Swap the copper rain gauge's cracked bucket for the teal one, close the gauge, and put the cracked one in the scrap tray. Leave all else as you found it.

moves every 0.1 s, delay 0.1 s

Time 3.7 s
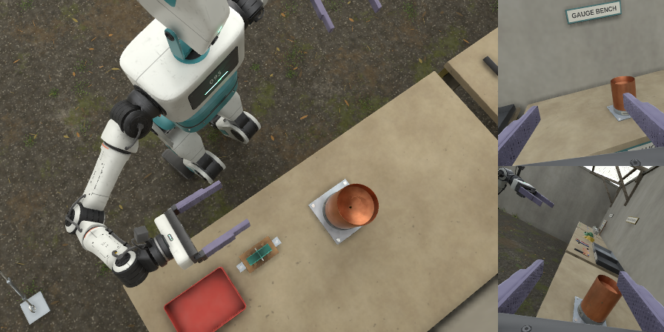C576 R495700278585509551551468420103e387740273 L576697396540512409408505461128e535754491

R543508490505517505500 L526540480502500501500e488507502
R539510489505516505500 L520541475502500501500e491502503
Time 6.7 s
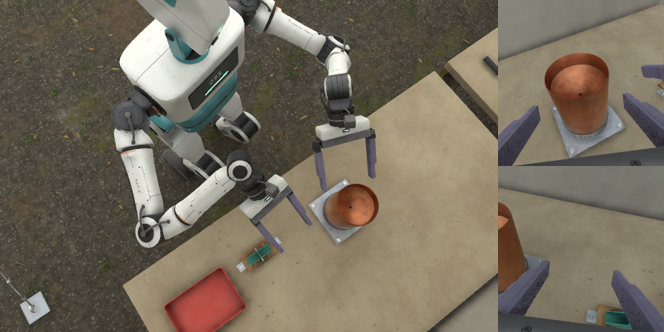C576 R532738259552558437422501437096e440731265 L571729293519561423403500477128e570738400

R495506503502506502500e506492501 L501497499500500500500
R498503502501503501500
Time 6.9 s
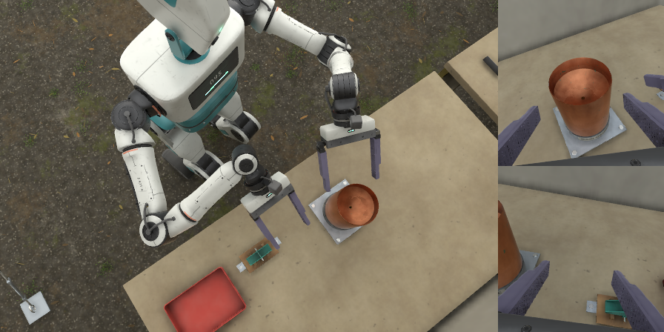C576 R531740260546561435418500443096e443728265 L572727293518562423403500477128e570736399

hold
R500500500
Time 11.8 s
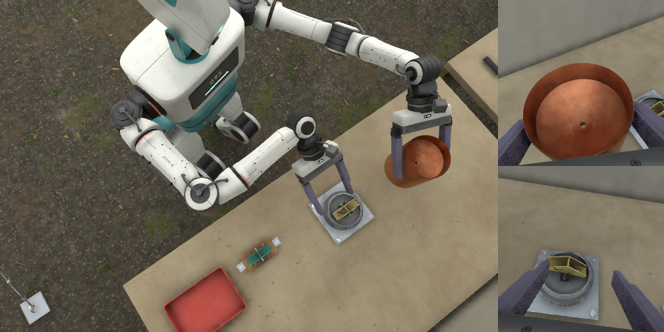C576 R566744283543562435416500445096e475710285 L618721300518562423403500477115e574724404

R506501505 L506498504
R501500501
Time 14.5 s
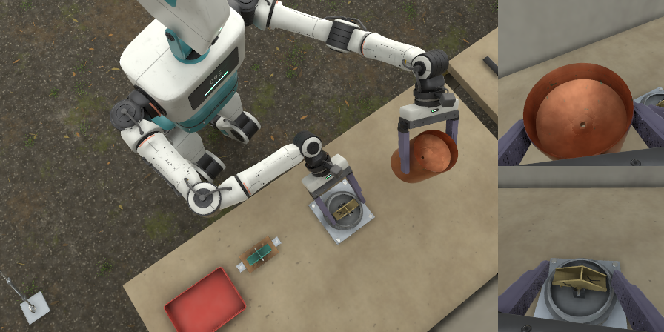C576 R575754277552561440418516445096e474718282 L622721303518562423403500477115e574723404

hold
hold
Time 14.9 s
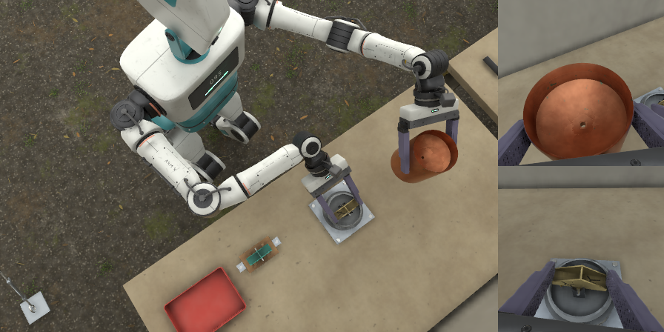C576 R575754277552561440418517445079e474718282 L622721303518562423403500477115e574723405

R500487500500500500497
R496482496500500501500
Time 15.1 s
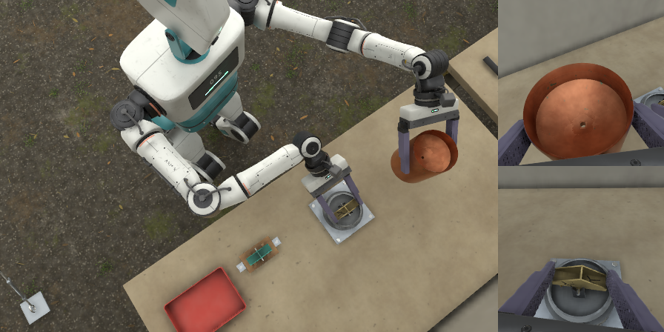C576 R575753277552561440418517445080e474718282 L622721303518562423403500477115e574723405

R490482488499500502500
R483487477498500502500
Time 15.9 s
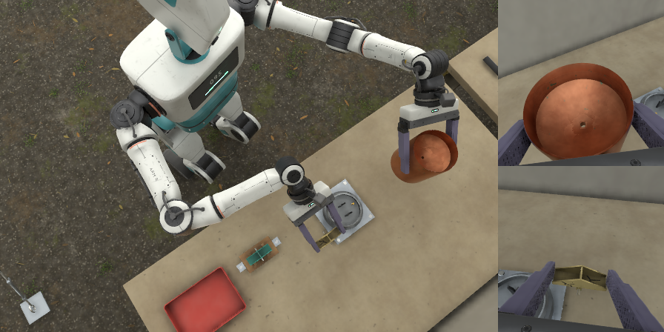C576 R557749253547562437417506444079e456716270 L622721303518562423403500477115e574723405

R476518469498501504500
R484523479
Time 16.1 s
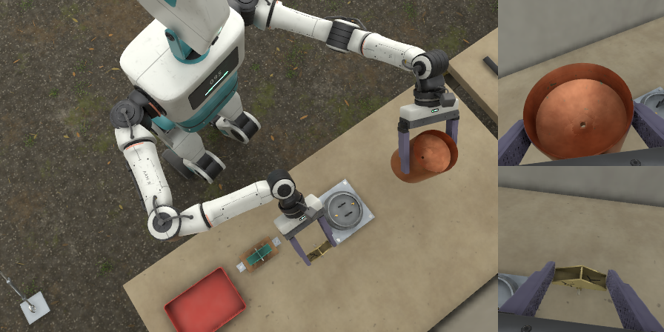C576 R551751245545562436417503445079e449716267 L622721303518562423403500477115e574723405

R493529491499500501500
R498527498
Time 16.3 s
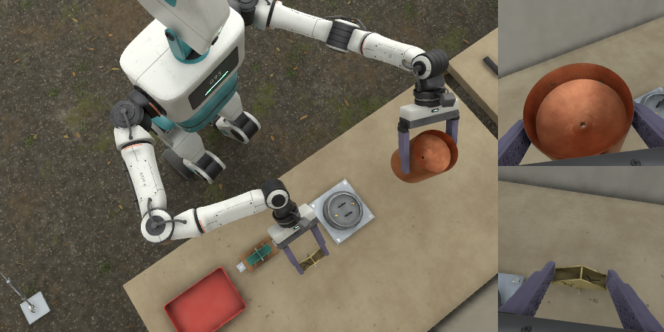C576 R547756240543563435417501445079e445718266 L622721303518562423403500477115e574723405

R500519500
R500511500
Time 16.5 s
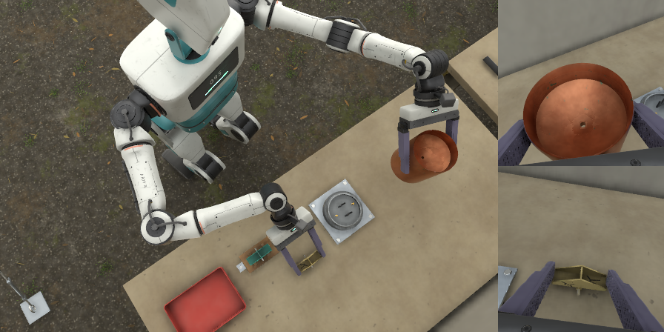C576 R546762239543562435417500445079e444721265 L622721303518562423403500477115e574723405

R500505501
hold
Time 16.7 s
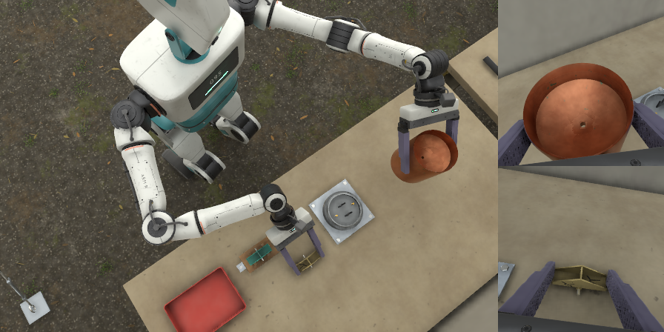C576 R546765239543562435417500445079e444723265 L622721303518562423403500477115e574723405

hold
hold
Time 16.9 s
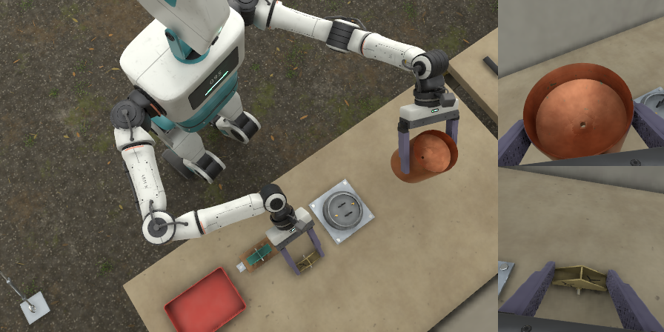C576 R546766240543562435417500445079e444723265 L622721303518562423403500477115e574723405

R500500500500500500517
hold
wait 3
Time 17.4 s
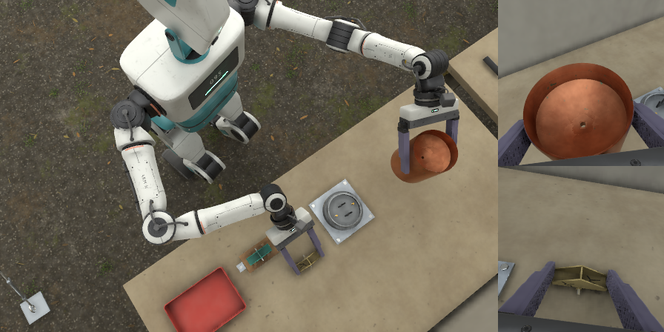C576 R546766239543562435417500445085e444723265 L622721303518562423403500477115e574723405

hold
R498495502
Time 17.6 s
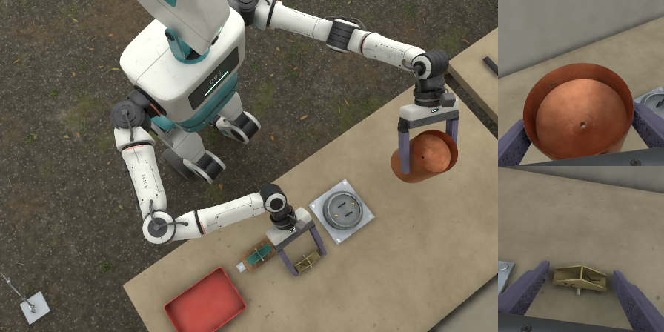C576 R546766239543562435417500445096e444723265 L622721303518562423403500477115e574723405

R496487505
R491478509
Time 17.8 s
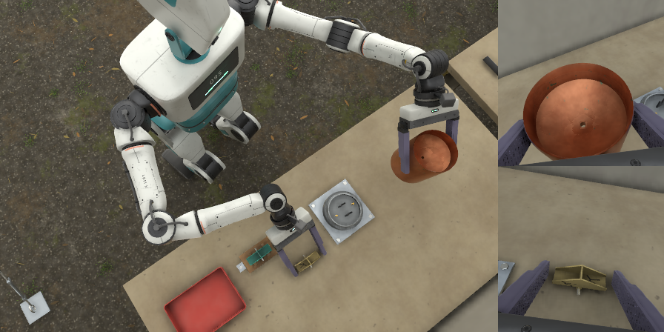C576 R546765240543562435417500445096e444723265 L622721303518562423403500477115e574723405

R484472513
R473475514501500501500e481484495
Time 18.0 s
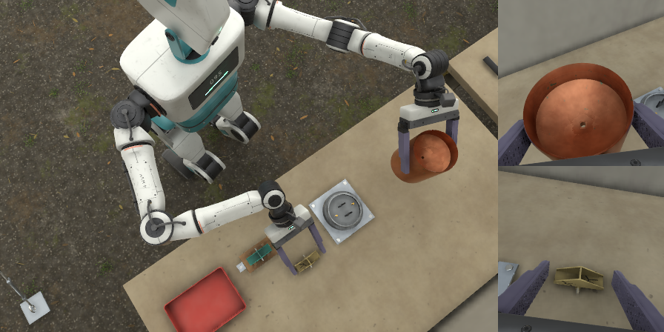C576 R544760242543562435417500445096e443721265 L622721303518562423403500477115e574723405

R459487513502500502500
R450497512503500502500
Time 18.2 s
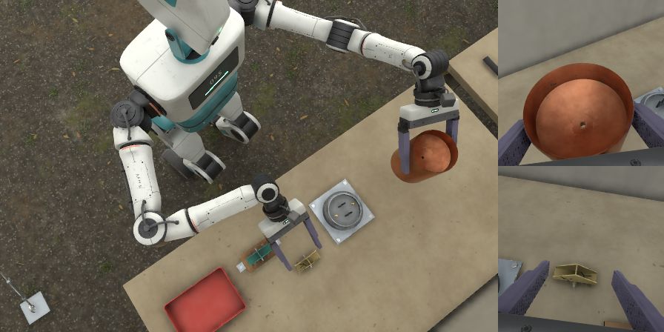C576 R539754245543563435417500445096e439717264 L622721303518562423403500477115e574723405

R446501512504500502500
R448502511503501502500
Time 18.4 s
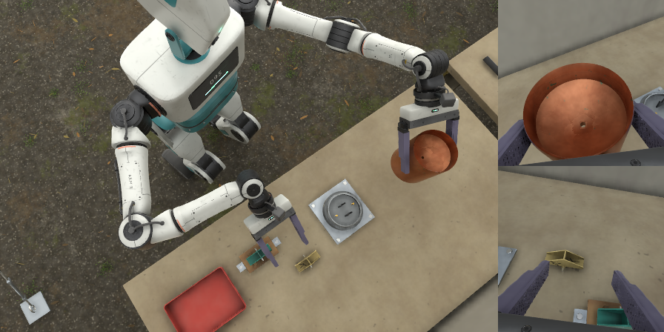C576 R528753248542564436417500444096e430717262 L622721303518562423403500477115e574723404

R452502510503501502500
R461502508503500502500
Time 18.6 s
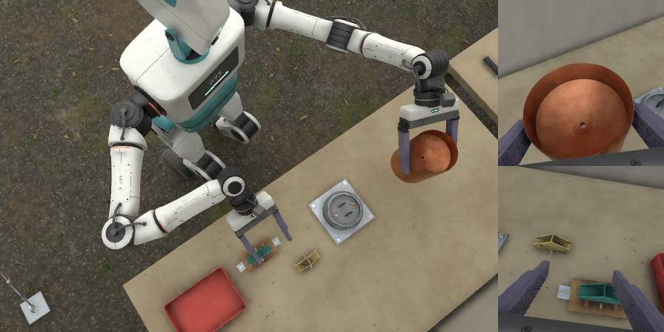C576 R517754251542566438417500445096e420717262 L622721303518562423403500477115e574723404

R473502506502500502500
R484502504
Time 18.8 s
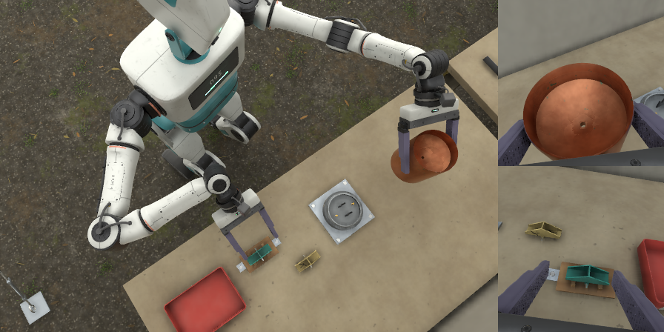C576 R508754253541568439417501444096e412717262 L622721303518562423403500477115e574723404

hold
hold
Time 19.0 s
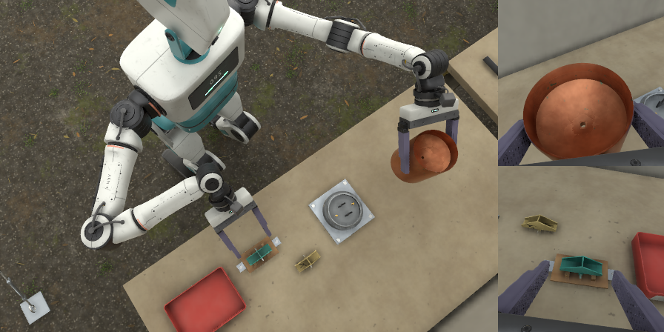C576 R504754254541569440417500444096e409717263 L622721303518562423403500477115e574723404

hold
hold
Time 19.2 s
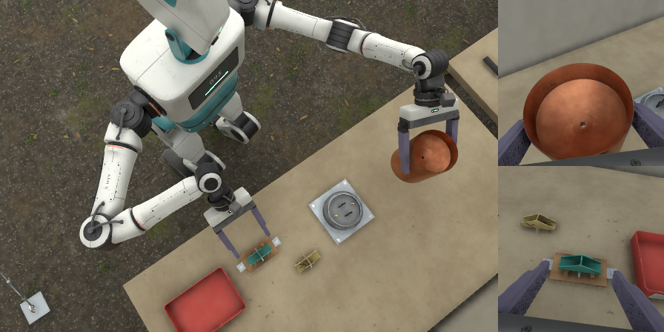C576 R504754254540569440417500445096e409717263 L622721303518562423403500477115e574723404

R503504495
R506509491
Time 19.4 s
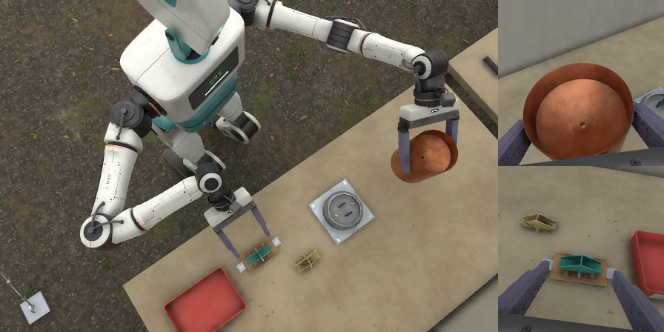C576 R504754254540569440417500445096e409717263 L622721303518562423403500477115e574723404

R508512488e502501500
R509514488
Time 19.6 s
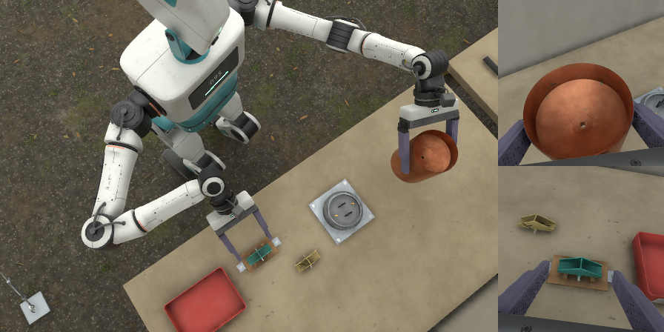C576 R506757251540569440417500445096e410718263 L622721303518562423403500477115e574723404

R508513489
R506512491
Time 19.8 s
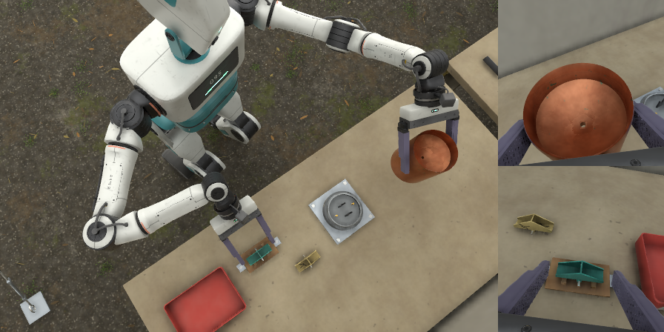C576 R508760249540569440417500445096e410718263 L622721303518562423403500477115e574723404

R505508492
R503507495
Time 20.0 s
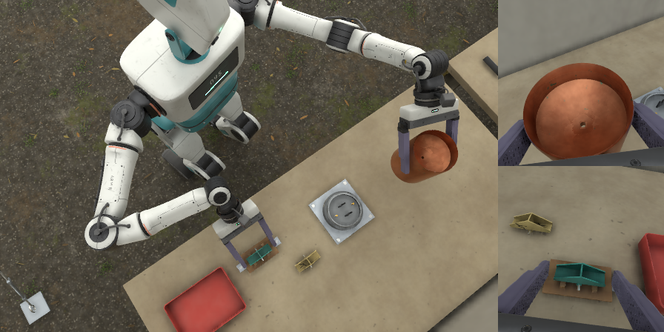C576 R509762246540569440417500445096e411720263 L622721303518562423403500477115e574723404

R501504497
R501501499
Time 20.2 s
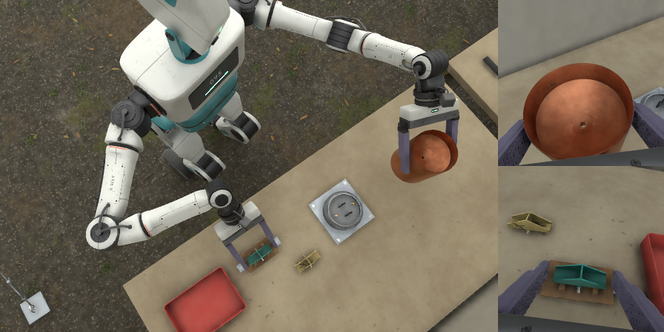C576 R509764246540569440417500445096e411720263 L622721303518562423403500477115e574723405

R500500500
hold
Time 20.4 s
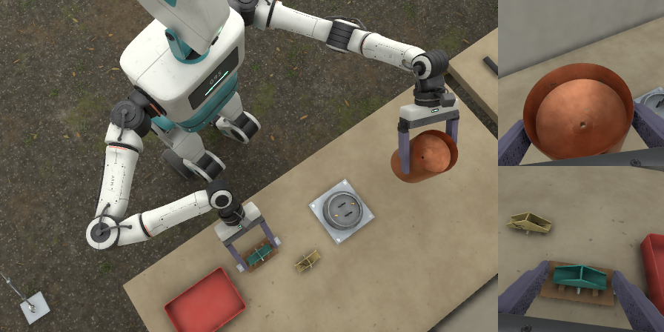C576 R510764245540569440417500445096e411721263 L622721303518562423403500477115e574723405

R499500500500500500480
hold
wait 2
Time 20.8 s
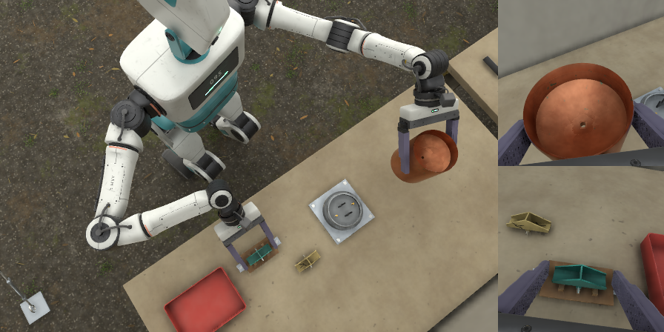C576 R509764245540569440417500445096e411721263 L622721303518562423403500477115e574723405

hold
hold
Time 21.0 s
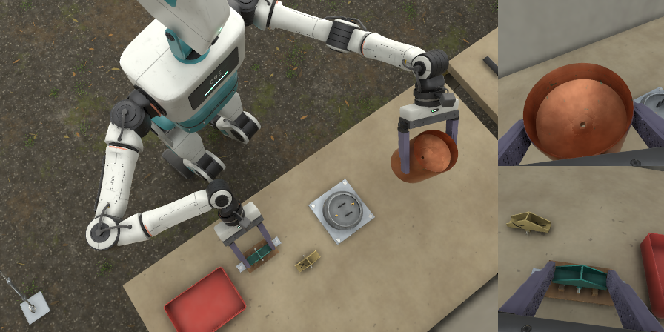C576 R509764245540569440417500445079e411721263 L622721303518562423403500477115e574723405

R500498500
R501491501
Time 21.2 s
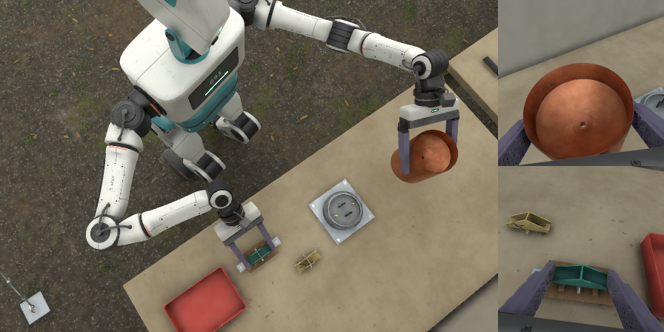C576 R509764245540569440417500445080e411721263 L622721303518562423403500477115e574723404

R504482502
R511472506
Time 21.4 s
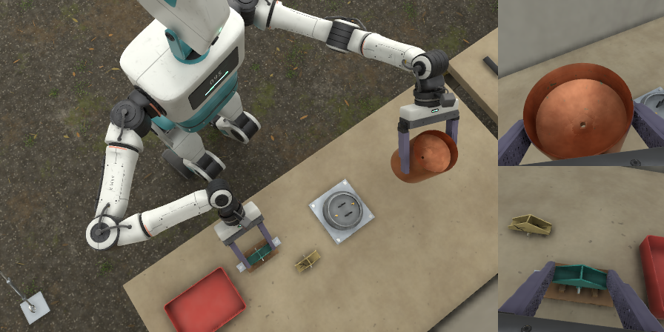C576 R510761246540569440417500445080e411720263 L622721303518562423403500477115e574723404

R520467511
R530470516499500500500
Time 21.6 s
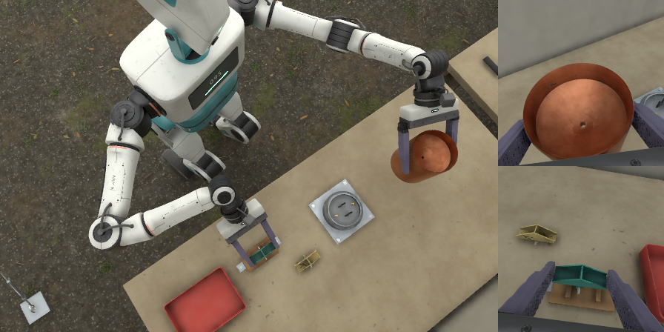C576 R513755247540569440417500445080e414718262 L622721303518562423403500477115e574723404

R538478519498500499500e545486503
R543487521497500497500e546489506
